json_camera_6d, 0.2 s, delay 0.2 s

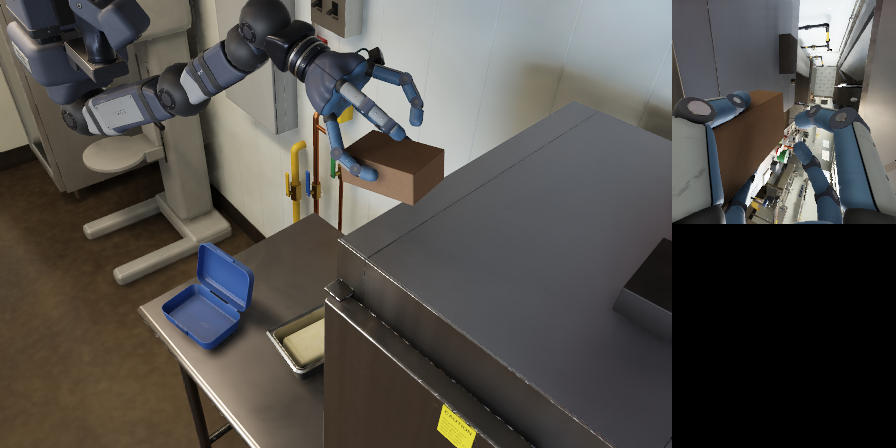R 84 -115 756, 73 66 -20, -25 -2 -97, 71, tips 0 -60 146, 28 0 143, 0 28 143, -61 5 147. Base. Camera 1332, 2 -76 -65
{"arm": {"position": [0.084, -0.115, 0.756], "rotation": [0.642, -0.752, -0.149, -0.245, -0.018, -0.969], "gripper": 0.071, "thumb": [0.000, -0.060, 0.146], "index": [0.028, 0.000, 0.143], "middle": [0.000, 0.028, 0.143], "ring": [-0.061, 0.005, 0.147]}, "base": [0.000, 0.000, 0.000]}

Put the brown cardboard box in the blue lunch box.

{"arm": {"position": [0.084, -0.115, 0.756], "rotation": [0.642, -0.752, -0.149, -0.246, -0.018, -0.969], "gripper": 0.057, "thumb": [0.000, -0.046, 0.145], "index": [0.028, 0.000, 0.142], "middle": [0.000, 0.028, 0.142], "ring": [-0.042, -0.009, 0.145]}, "base": [-0.111, -0.052, -0.001]}
